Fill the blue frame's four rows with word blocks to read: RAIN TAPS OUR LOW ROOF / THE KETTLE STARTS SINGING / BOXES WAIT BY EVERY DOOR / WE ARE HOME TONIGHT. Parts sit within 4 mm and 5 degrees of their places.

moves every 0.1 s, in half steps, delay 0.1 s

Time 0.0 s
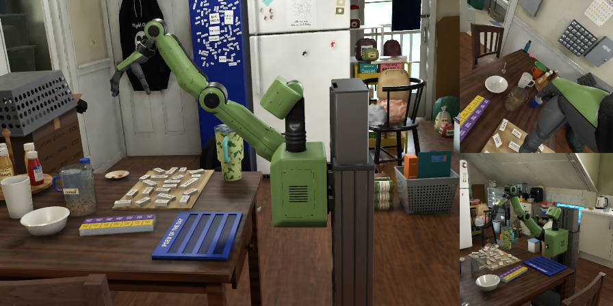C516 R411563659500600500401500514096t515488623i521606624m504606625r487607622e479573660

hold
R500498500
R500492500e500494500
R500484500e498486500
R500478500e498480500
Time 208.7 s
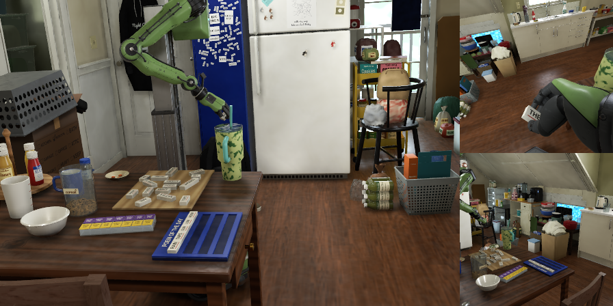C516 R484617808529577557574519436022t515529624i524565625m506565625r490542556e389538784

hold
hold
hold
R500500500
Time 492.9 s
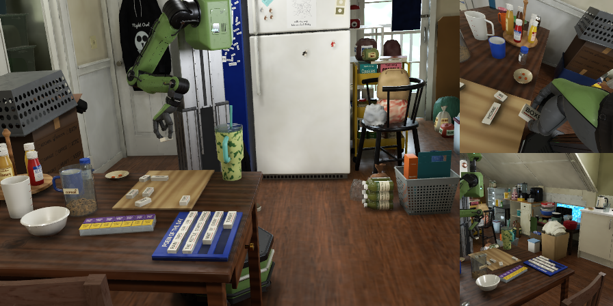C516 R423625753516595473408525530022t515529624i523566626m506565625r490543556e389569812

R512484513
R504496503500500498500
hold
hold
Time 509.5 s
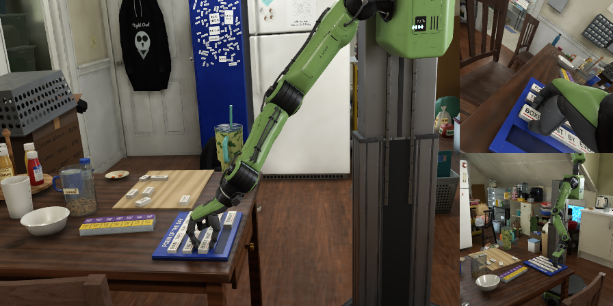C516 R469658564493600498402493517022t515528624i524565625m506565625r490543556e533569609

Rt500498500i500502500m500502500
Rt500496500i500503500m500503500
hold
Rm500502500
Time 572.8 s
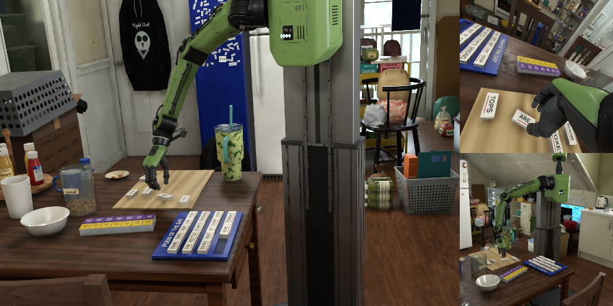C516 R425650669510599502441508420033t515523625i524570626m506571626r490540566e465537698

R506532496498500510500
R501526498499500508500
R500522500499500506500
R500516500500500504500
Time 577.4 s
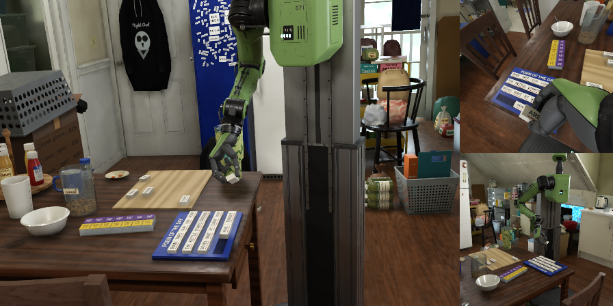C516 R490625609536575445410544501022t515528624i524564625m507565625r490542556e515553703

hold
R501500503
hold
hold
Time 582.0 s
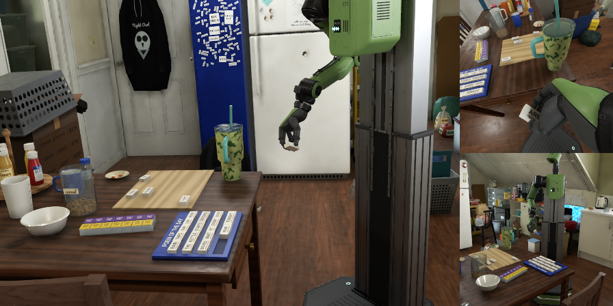C516 R545624680502574433425546548022t515529624i525565626m506565625r490543556e615553747

B500500529
B500500538
R500500498 B501500545
B501500552
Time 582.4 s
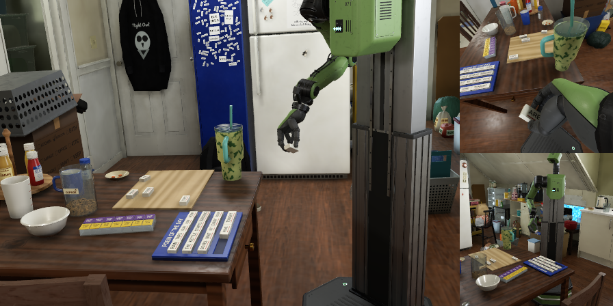C516 R544624673509574434421546540022t515528624i525565626m506565625r490543556e606553747

B501500559
B500500565
B500500571
B500500576
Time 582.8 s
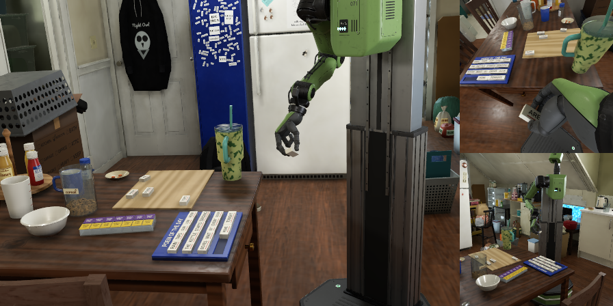C516 R543624662519574436415546528022t515528624i525565626m506565625r490543556e595554746

B501500580
B501500583
B501500585
R501500498 B500500588
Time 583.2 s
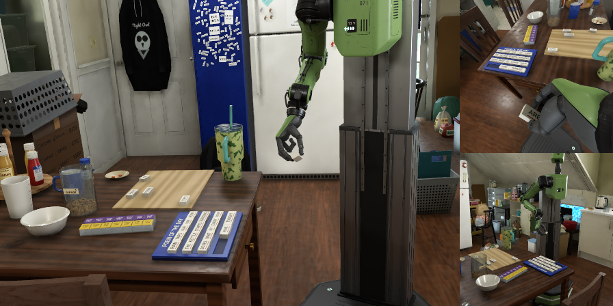C516 R545624646533574442411546508022t515528624i525565626m506565625r490543556e577554740

B501500588
B501500588
B501500587
B500500586
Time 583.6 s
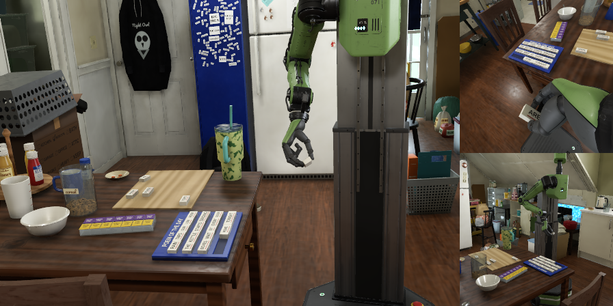C516 R553624628548574454413546483022t515528624i525565626m506565625r490543556e556554726

B501500583
B501500580
B501500576
B500500571
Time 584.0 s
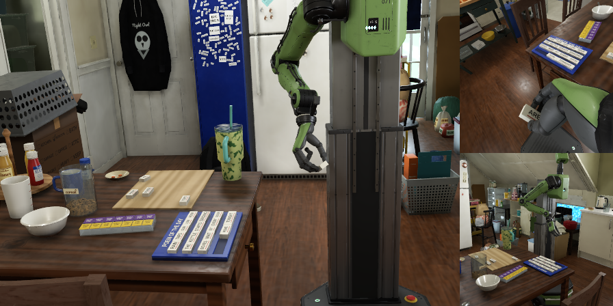C516 R561624617556574464418546465022t515528624i525565626m506565625r490543556e546554715

B500500564
B500500558
B501500551
B501500544
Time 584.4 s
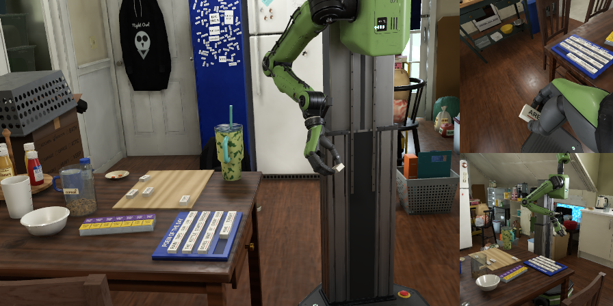C516 R570624609562574475426546451022t515528624i525565626m506565625r490543556e537554702

B500500536
B500500528
R498498501 B500500520
B500500511
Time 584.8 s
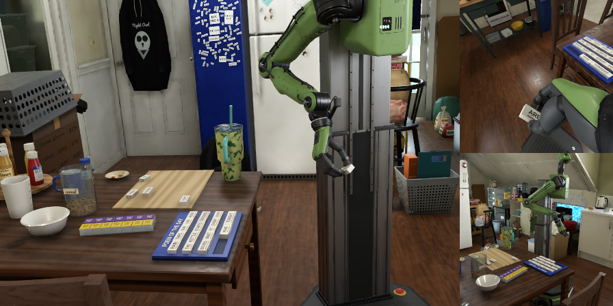C516 R576624605564574481431546444022t515528624i525565626m506565625r490543556e533554693

R498500501
hold
hold
hold
R487518495504502505500
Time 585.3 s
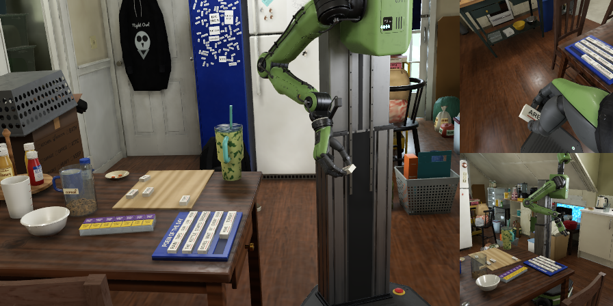C516 R576624605564574482431546443022t515528624i525565626m506565625r490543556e532553691

R469538490509504511500
R450556481515504518500
R436564476516506521500
R426564472517510523500
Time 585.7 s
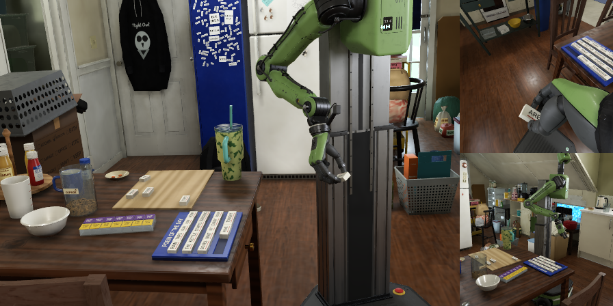C516 R570631603559579485427544447022t515528624i525565626m506565625r490543556e530556687

R420558468515512524500
R415550464516512526500
R413544463514512526500
R410536462513514525500
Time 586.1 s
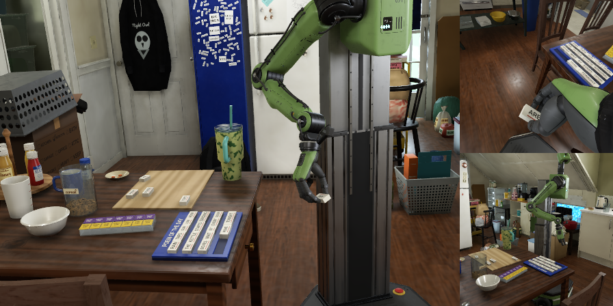C516 R552645596542590492416535459022t515528624i525565626m506565625r490543556e525564672

R407530461512516525500
R407522459510518526500
R404516458509518524500
R404510458507520525500
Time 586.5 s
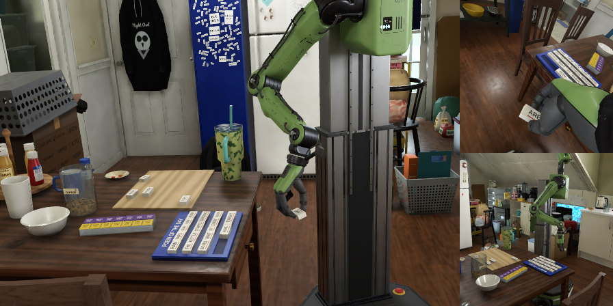C516 R535651590527596495408524470022t515528624i525565626m506565625r490543556e522566663

R402506459507520525500
R403500461507522525500
R402494463506524524500t500513497i498492498
R400488464504524524500
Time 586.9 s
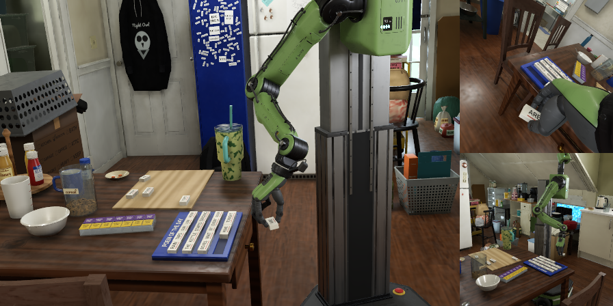C516 R515653582510599498402509485022t515528624i525565626m506565625r490543556e520568651

R399486467504526523500
R400486469505528522500
R404488473505528520500
R421496481502524514500
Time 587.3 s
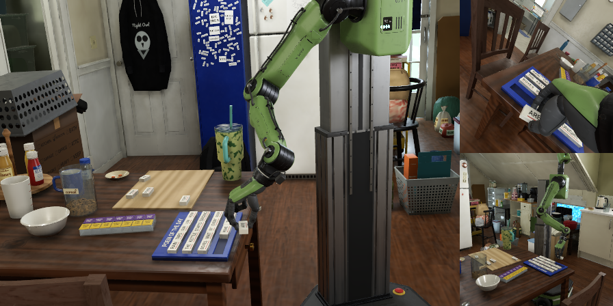C516 R492651574493600502400492506022t514528624i524564626m506565625r490543556e518569635

R443506491501518508500
R470516496501512502500
R487518500
hold
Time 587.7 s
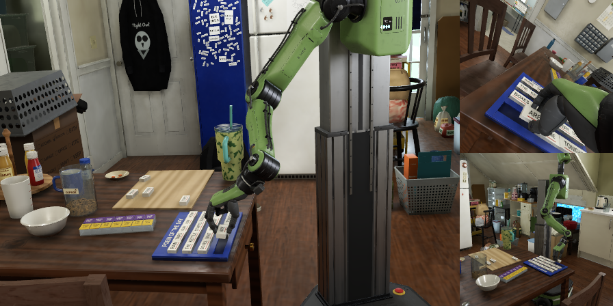C516 R481652572489599504402488517022t514528624i524564626m506565625r490543556e520569629

R501502502500500500500
Rt502513496m500495498
hold
R500500500
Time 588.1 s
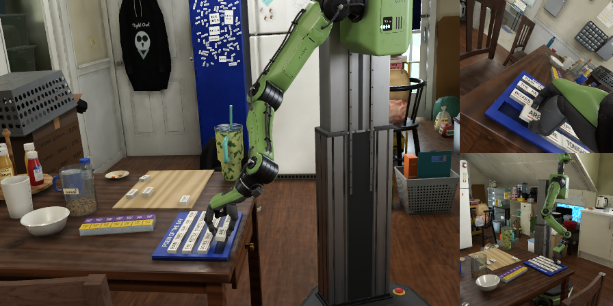C516 R481654572489599504402489518022t514528624i524564626m506565625r490543556e520570629

hold
R500504500497500499500
R498512501493500499500
R498518501492502497500
